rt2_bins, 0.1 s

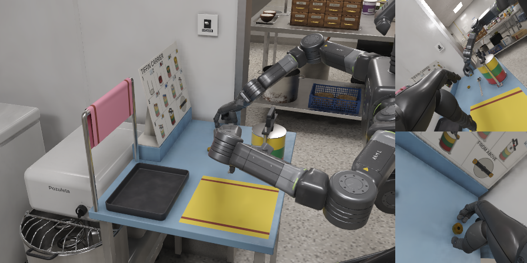R 590 -264 839, 3 -1 -100, 98 -17 3, 41, tips 15 19 124, 24 75 125, 6 75 125, -10 40 67, -21 39 60. L 449 248 1028, 9 -49 -86, -15 85 -50, 96, tips 15 12 123, 21 -106 124, 4 -106 125, -13 -107 122, -28 -104 102. Base. Camera 234 1314 1642, 26 -85 -45, -96 -29 0

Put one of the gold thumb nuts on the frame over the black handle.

0 128 128 127 128 128 128 146 128 128 128 128 128 128 128 128 128 128 128 128 128 128 128 128 128 128 128 128 128 0 128 128 128 128 128 128 128 128 128 128 128 128 128 128 128 128 128 128
